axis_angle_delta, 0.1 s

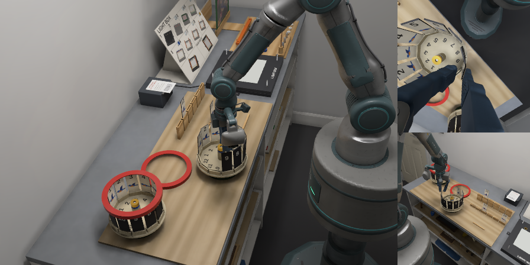R 452 -34 183, 0 2 -100, -19 98 2, 16. Base. Camera 455 1032 1175, 6 -75 -65, -100 -2 -7

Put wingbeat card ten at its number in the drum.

position: 0.2 -3.8 0.3; rotation: 0.00 0.00 -1.00 9.6
base: 0.0 0.0 0.0
